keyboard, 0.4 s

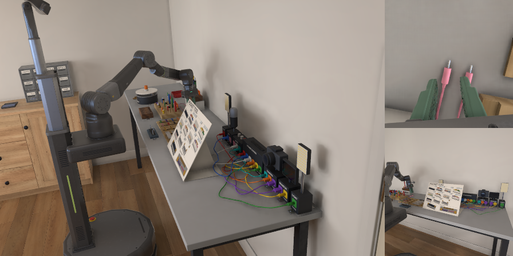R -55 752 2300, 9 98 -15, -85 0 -53, 29. Base. Camera 1619, -3 37 93, 100 7 0

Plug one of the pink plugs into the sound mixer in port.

> a1 f6 w3
